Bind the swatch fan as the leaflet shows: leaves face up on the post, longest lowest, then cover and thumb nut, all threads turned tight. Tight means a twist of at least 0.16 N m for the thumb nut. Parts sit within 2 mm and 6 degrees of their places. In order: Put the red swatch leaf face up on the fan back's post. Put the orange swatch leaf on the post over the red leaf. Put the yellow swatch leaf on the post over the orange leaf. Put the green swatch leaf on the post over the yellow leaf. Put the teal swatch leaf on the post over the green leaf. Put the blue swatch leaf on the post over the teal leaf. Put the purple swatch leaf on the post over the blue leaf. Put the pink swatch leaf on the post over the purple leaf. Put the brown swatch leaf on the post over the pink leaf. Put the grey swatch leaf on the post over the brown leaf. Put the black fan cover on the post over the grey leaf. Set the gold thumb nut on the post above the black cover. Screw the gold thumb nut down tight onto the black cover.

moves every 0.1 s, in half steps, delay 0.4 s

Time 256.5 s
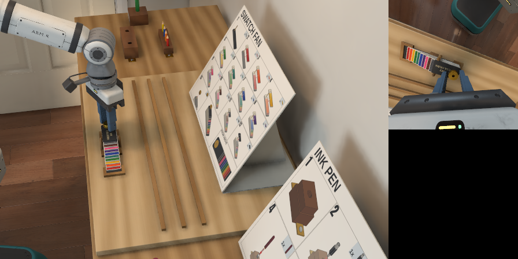C538 R444739558500600500426500568030e355653556

R500500500499392498500
R500500500499392498500
R498498501500392500500
R500498500500392500500
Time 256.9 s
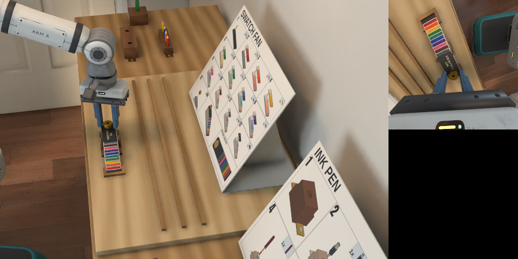C538 R444739558500600500400500496030e355654556

R500500500500392500500
R500500500500400500489
R500502500500438500500
R500502500500480500500
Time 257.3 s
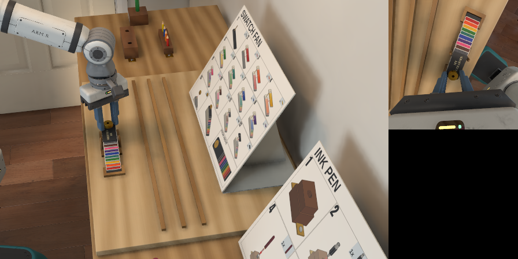C538 R444739558500600500425500434030e355653556

R500500500500502500500
R500500500500504500492
hold
hold
